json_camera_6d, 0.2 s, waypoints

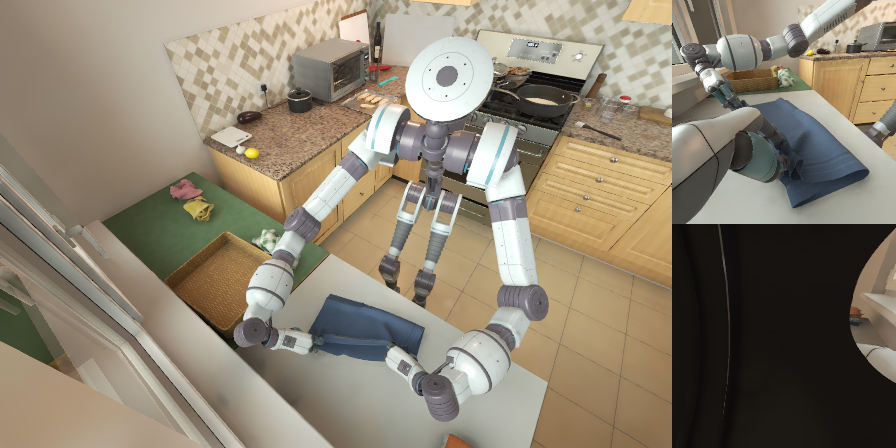R -82 418 1096, 37 32 87, 87 23 -45, 0, tips 23 65 149, 30 83 154, 6 53 151. L 224 452 1046, 18 26 95, 87 40 -27, 0, tips 24 -65 149, 30 -85 154, 7 -54 151. Base. Camera 1859, -4 -70 -71
{"right": {"position": [-0.082, 0.418, 1.096], "rotation": [0.341, -0.920, 0.192, 0.866, 0.227, -0.446], "gripper": 0.000, "thumb": [0.023, 0.065, 0.149], "index": [0.030, 0.083, 0.154], "middle": [0.006, 0.053, 0.151]}, "left": {"position": [0.224, 0.452, 1.046], "rotation": [0.451, -0.879, 0.153, 0.875, 0.402, -0.271], "gripper": 0.000, "thumb": [0.024, -0.065, 0.149], "index": [0.030, -0.085, 0.154], "middle": [0.007, -0.054, 0.151]}, "base": [0.000, 0.000, 0.000]}

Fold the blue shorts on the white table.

{"right": {"position": [-0.082, 0.419, 1.095], "rotation": [0.341, -0.920, 0.192, 0.866, 0.227, -0.446], "gripper": 0.000, "thumb": [0.022, 0.043, 0.153], "index": [0.030, 0.084, 0.154], "middle": [0.005, 0.077, 0.156]}, "left": {"position": [0.224, 0.452, 1.046], "rotation": [0.453, -0.879, 0.152, 0.874, 0.403, -0.272], "gripper": 0.001, "thumb": [0.022, -0.043, 0.153], "index": [0.030, -0.084, 0.154], "middle": [0.006, -0.079, 0.157]}, "base": [0.000, 0.000, 0.000]}
